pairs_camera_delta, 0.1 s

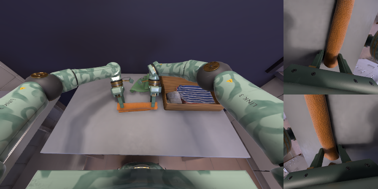R 68 55 605, -3 94 35, -3 -35 94, 45. L -121 60 600, 17 92 36, 3 36 -93, 45. Base. Head 0 52. Camera 1339, 0 -62 -79

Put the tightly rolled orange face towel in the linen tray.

R: position x=+0 y=+7 z=-1 rotation rx=-0.9 ry=+0.0 rz=+0.0 grip=-3 | L: position x=+0 y=+10 z=-1 rotation rx=-1.0 ry=+0.1 rz=+0.0 grip=-3 | base forward=+0 left=+0 turn_left=+0.0 | head pan=+0.1 tilt=+0.0
